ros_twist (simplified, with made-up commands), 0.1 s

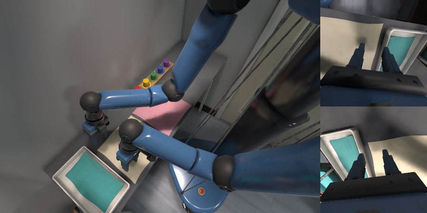R 570 -196 90, 22 15 -96, -79 -55 -26, 44. L 462 -39 90, 21 15 -97, 80 55 26, 43. Base. Camera 392 158 748, -18 -53 -83, -94 33 -1

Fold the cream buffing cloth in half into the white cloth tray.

right_twist: {linear: {x: -0.121, y: -0.060, z: -0.034}, angular: {x: -0.22, y: 0.30, z: -0.05}}
right_gripper: {position: 0.044}
left_twist: {linear: {x: -0.117, y: -0.054, z: -0.032}, angular: {x: -0.24, y: 0.31, z: 0.00}}
left_gripper: {position: 0.043}
cmd_vel: {linear: {x: 0.000, y: 0.000}, angular: {z: 0.00}}
